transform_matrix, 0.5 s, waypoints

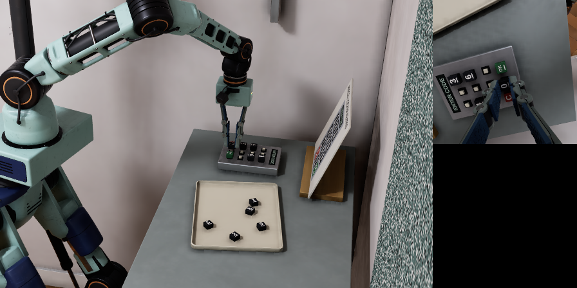R 407 399 70, 0 1 -100, -97 -26 0, 18. Base. Camera 1106 -1253 1067, -36 79 -49, 90 43 3
matrix: 0.262 -0.965 -0.004 0.407 -0.965 -0.262 0.008 0.399 -0.009 0.002 -1.000 0.070; gripper: 0.018
base: 0.000 0.000 0.000

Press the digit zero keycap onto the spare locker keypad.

matrix: 0.262 -0.965 -0.004 0.406 -0.965 -0.262 0.007 0.400 -0.008 0.002 -1.000 0.066; gripper: 0.000
